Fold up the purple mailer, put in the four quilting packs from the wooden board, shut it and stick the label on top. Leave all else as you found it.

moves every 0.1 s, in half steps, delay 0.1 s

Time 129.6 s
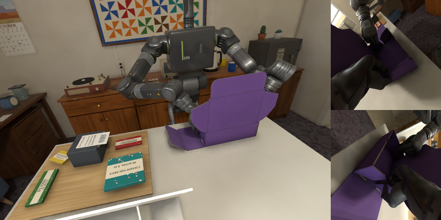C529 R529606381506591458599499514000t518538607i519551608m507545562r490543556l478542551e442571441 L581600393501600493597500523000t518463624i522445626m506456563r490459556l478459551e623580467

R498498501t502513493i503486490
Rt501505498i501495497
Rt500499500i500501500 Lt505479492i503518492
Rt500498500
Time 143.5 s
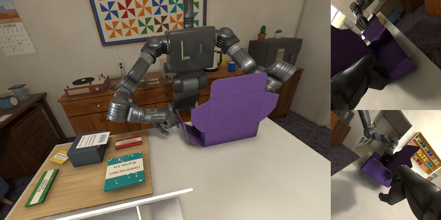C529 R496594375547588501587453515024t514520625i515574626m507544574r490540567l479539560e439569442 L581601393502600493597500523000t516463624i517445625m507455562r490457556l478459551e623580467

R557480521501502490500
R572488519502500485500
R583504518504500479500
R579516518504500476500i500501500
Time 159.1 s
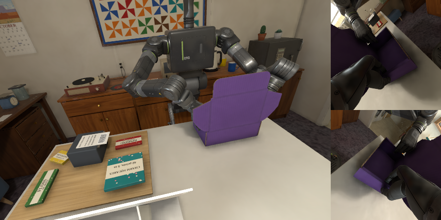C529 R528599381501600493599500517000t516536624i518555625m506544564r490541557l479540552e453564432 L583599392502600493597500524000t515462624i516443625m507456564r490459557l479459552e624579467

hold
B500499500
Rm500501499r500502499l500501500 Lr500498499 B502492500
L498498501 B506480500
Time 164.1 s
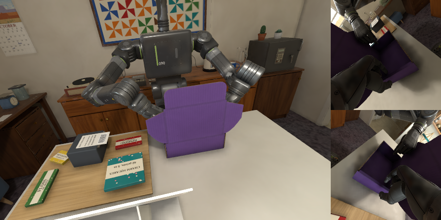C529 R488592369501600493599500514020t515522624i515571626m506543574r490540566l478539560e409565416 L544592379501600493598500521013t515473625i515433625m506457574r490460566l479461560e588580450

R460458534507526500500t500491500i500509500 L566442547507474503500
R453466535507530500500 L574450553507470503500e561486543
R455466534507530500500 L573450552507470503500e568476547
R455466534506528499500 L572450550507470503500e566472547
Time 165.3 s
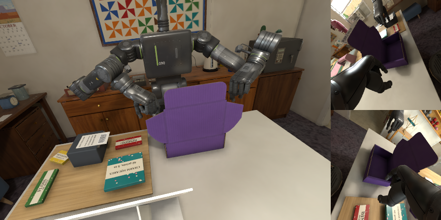C529 R475579379500600500599500483033t515513624i515580626m506543574r490540566l478539560e393559423 L566574394500600500586500550013t515473625i515433625m506457574r490460566l479461560e608571462

R499498503
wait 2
Rt500498500i500503499m500500501
Rt500487500i500516497m499504512r500499505l501500501
Rt500469496i503533492m498527535r498509529l501500515
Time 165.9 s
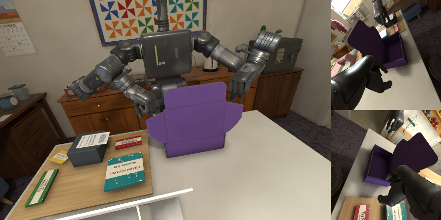C529 R475579379500600500599500483036t515512624i515582625m506543575r490540566l479539560e393559423 L566574394500600500586500550013t515473625i515433625m506457574r490460566l479461560e608571462

Rt498461488i505540485m497564537r496544547l497521540
Rt499469486i505527488m499577518r493580533l492563537
Rt499481487i503517490m500553499r499572509l489582505
Rt502492493m501523494r503546489l491560482
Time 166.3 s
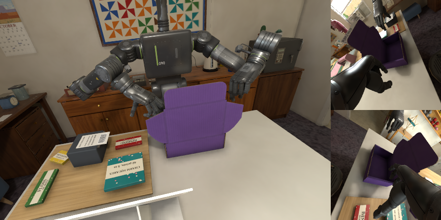C529 R475579379500600500599500483096t514470613i520624611m504615614r484601616l473582606e393559423 L566574394500600500586500550013t515473625i515433625m506457574r490460566l479461560e608571462

Rt501496495m500509496r503518491l499523485
Rl502506495
R484496505498508501500t500501500i500498501m500501500r500501500
R458494511498522501500r500499501l501501499
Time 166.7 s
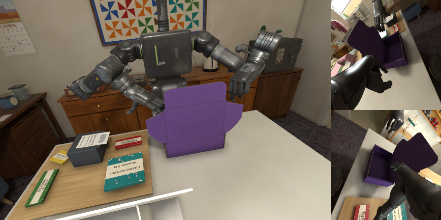C529 R474579379500600500598500483096t515464606i521630608m504629609r487630605l470623586e392559423 L566574394500600500586500550013t515473625i515433625m506457574r490460566l479461560e608571462

R436494510500534500500
R429498506500538500500
R432504492500536500500
R440514478500536500500
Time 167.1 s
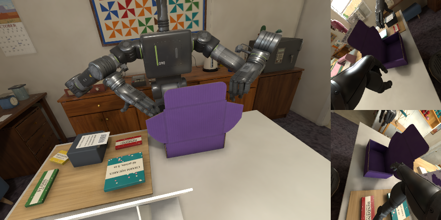C529 R464578380500600500593500464096t515466608i521628609m504628610r487629606l470624585e383557431 L566574395500600500587500550013t515473625i515433625m506457574r490460566l479461560e608571462

R451520462500538500500
R467526452500538500500
R479528445500536500500 L501498502
R488528442500536500500
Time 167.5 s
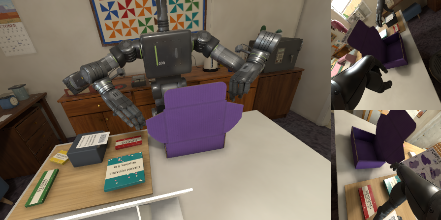C529 R453583372500600500578500438096t515466608i521628609m504628610r487629606l470624585e379556436 L566574394500600500586500550013t515473625i515433625m506457574r490460566l479461560e608571462

R496526439498536501500
R502526438498536501500e528512474
R508526439498536501500
R509524438498538501500
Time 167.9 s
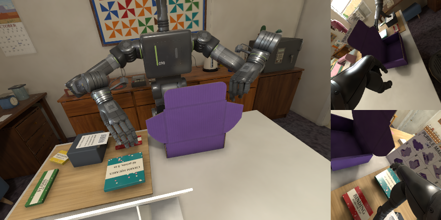C529 R452589359500600500560500420096t515466608i521628609m504628610r487629606l470624585e384559431 L566574394500600500586500550013t515473625i515433625m506457574r490460566l479461560e608571462

R511522437498538501500
R512520439498536501500
R514516438498536501500
R515508440497534499500
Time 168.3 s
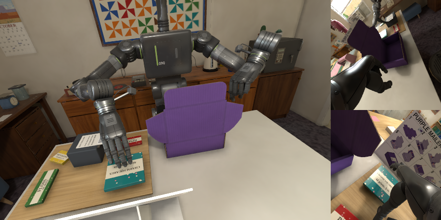C529 R454594346500600500537500407096t515466608i521628609m504628610r487629606l470624585e394563424 L566574394500600500587500550013t515473625i515433625m506457574r490460566l479461560e608571462

R511504456498526501500
R505500478498514501500
hold
hold
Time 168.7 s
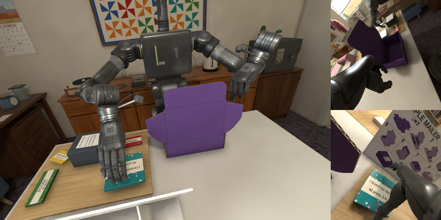C529 R456595338500600500523500403096t515466608i521628609m504628610r487629606l470624585e399563420 L566574394500600500587500550013t515473625i515433625m506457574r490460566l479461560e608571462

hold
R500526504t500501501i500499501r500499501
R500552504i500498501m500499500
R500556504t500500501i500499501m500500501l500500501
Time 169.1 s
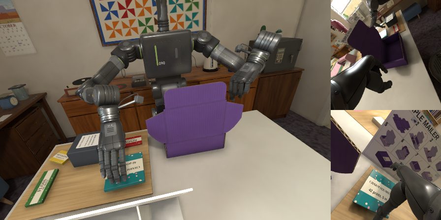C529 R456597338500600499523499403096t515466608i521628609m504628610r487629606l470624585e399564421 L566574395500600500586500550013t515473625i515433625m506457574r490460566l479461560e608571462

R499536503
R499526503i500501500
R499520503
R499512503
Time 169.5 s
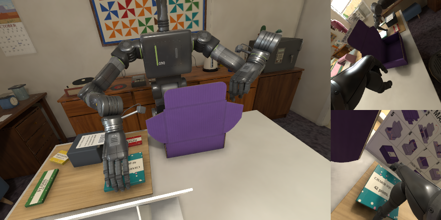C529 R456607339500600500523500403096t515466609i521627610m504628611r488628607l470623586e400568423 L566574394500600500586500550013t515473625i515433625m506457574r490460566l479461560e608571462

R501502502
hold
Rt500503503i500496504m500496503r500498502l500500501
Rt500509507i500490508m500490507r500492507l502495505
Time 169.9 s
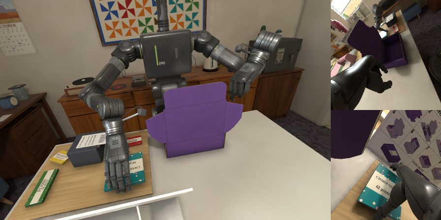C529 R456608339500600500523500403096t515466609i521627610m504628611r488628607l470623586e400569423 L566574394500600500587500550013t515473625i515433625m506457574r490460566l479461560e608571462

Rt500512508i500485510m500487509r500488509l502491510
Rt500510506i500484510m500488509r500487509l501488510
Rt500499500i500493504m500488507r500488508l500488509
Rt500497497i500495501m500501498r500497502l500495504
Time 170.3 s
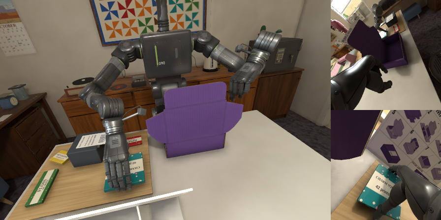C529 R456607338500600499523499403096t515473615i521616620m504614622r488614618l472609599e400568423 L566574395500600500586500550013t515473625i515433625m506457574r490460566l479461560e608571462

Rt500504501i500494501m500502497r500498500
Rt500513506i500495501m500500498r500501499
Rt500513506r500498501
Rt499512505i500491504m500494502l500498501
